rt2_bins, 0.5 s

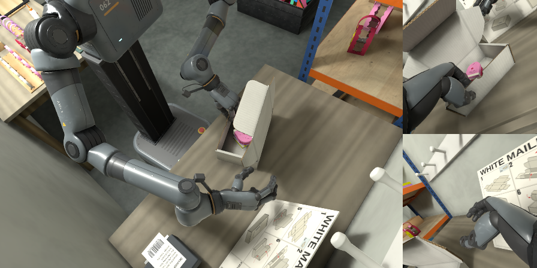R 665 -179 159, 5 93 -36, 99 -1 12, 50, tips 17 14 124, 27 80 125, 6 80 124, -13 40 67. L 449 4 56, 15 -3 -99, -99 4 -16, 0, tips 18 -40 122, 24 -55 124, 6 -50 123, -14 -43 56. Base. Camera 741 -409 869, -37 32 -87, 82 55 -15

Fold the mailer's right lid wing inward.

0 124 124 129 145 121 113 121 128 128 128 128 128 128 128 128 128 128 128 128 128 128 128 128 128 128 255 128 128 128 128 128 128 128 128 128 128 128 128 128 128 128
